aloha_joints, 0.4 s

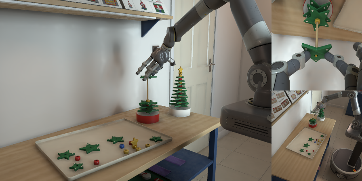R joints 11 21 8 99 7 32 -127, 746 -6 309, 55 13 -83, -23 97 0, 33, tips 0 -27 176, 30 94 176, 0 29 178, -30 94 176. Torso joints 730. Base. Camera -318 916 482, 78 -59 -20, -60 -80 -1
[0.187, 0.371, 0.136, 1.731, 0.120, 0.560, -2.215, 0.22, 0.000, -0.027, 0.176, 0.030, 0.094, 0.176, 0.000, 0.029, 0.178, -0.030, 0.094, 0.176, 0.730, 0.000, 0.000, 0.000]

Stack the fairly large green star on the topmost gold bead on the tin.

[0.203, 0.429, 0.158, 1.763, 0.156, 0.463, -2.216, 0.12, 0.000, -0.014, 0.171, 0.030, 0.093, 0.176, 0.000, 0.008, 0.171, -0.030, 0.094, 0.177, 0.729, 0.000, 0.000, 0.000]
